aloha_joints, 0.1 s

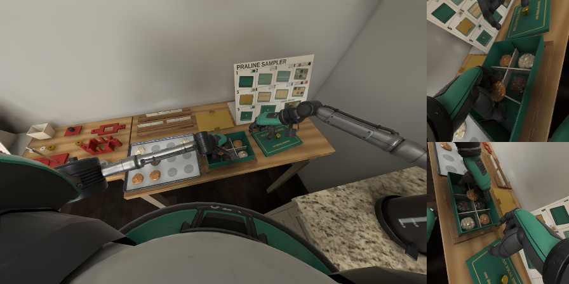R joints 57 51 -77 93 89 -45 -33, 472 -136 107, 0 1 -100, 42 91 0, 38, tips 14 11 125, 15 83 126, 7 43 74, -10 41 66, -22 39 59. L joints 29 32 -66 103 13 -60 48, 414 27 27, -1 0 -100, -93 36 0, 35, tips 15 -12 111, 15 -82 112, 6 -43 73, -10 -39 63, -22 -39 58. Torso joints 421. Base. Head 8 56. Camera 73 10 609, 55 8 -83, 14 -99 0
[0.511, 0.566, -1.153, 1.801, 0.227, -1.042, 0.837, 0.37, 0.015, -0.012, 0.111, 0.015, -0.082, 0.112, 0.006, -0.043, 0.073, -0.010, -0.039, 0.063, -0.022, -0.039, 0.058, 0.993, 0.894, -1.337, 1.629, 1.548, -0.789, -0.583, 0.39, 0.014, 0.011, 0.125, 0.015, 0.083, 0.126, 0.007, 0.043, 0.074, -0.010, 0.041, 0.066, -0.022, 0.039, 0.059, 0.421, 0.000, 0.000, 0.000, 0.139, 0.971]

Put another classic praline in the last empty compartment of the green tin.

[0.513, 0.568, -1.151, 1.808, 0.231, -1.048, 0.836, 0.36, 0.015, -0.013, 0.111, 0.015, -0.081, 0.111, 0.006, -0.043, 0.074, -0.010, -0.040, 0.065, -0.021, -0.039, 0.059, 0.995, 0.889, -1.339, 1.627, 1.547, -0.796, -0.575, 0.39, 0.015, 0.010, 0.125, 0.015, 0.083, 0.126, 0.007, 0.043, 0.074, -0.010, 0.041, 0.066, -0.021, 0.039, 0.058, 0.421, 0.000, 0.000, 0.000, 0.138, 0.971]
